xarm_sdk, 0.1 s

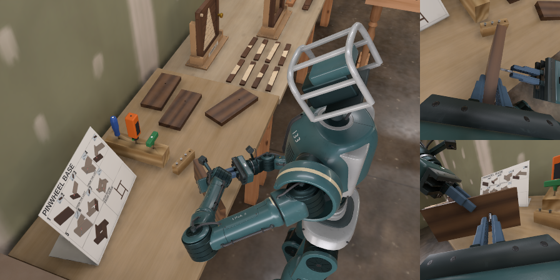R 400 -44 906, 73 68 2, 68 -73 0, 9. L 417 33 936, 39 -41 -82, -72 -70 1, 22. Base. Camera 6 1011 2240, 27 -65 -71, -93 -36 -2
right.set_servo_cartesian([400.3, -44.4, 906.1, 10.0, -88.8, -147.3])
right.set_gripper_position(72)
left.set_servo_cartesian([417.2, 32.6, 935.9, 179.2, -34.6, -45.4])
left.set_gripper_position(167)
base.move(0.0, 0.0, 0.0)

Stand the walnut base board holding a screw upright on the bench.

right.set_servo_cartesian([402.2, -42.6, 906.6, 7.8, -88.7, -145.1])
right.set_gripper_position(67)
left.set_servo_cartesian([416.8, 32.7, 937.1, 179.2, -34.7, -45.4])
left.set_gripper_position(3)
base.move(-0.1, -0.2, 0.0)
